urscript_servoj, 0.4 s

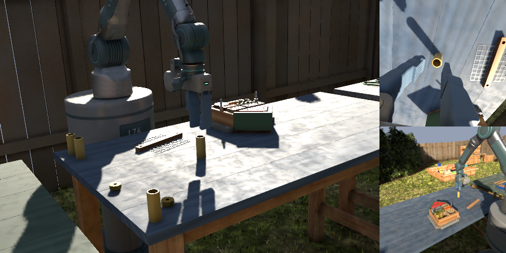R joints 8 32 108 0 40 -86, 547 -75 863, 0 0 -100, -98 21 0, 40. Torso joints 126. Base. Camera 1367 -916 1191, -68 68 -28, 71 70 -5
servoj([0.1448, 0.5563, 1.8893, -0.0004, 0.6895, -1.5056])
rq_move(143)
set_torso([0.126])
set_base([0.000, 0.000, 0.0000])

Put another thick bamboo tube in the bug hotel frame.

servoj([0.1413, 0.5727, 1.8953, -0.0004, 0.6673, -1.5022])
